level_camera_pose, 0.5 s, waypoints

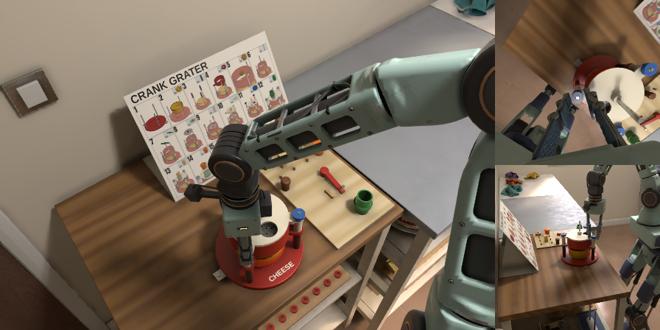R -40 725 393, 0 100 1, -6 -1 100, 33. Base. Camera 889, -4 77 64, 100 5 0
R490681348500600501494499600033 B500500500

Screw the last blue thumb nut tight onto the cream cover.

R490682348500600500409500542033
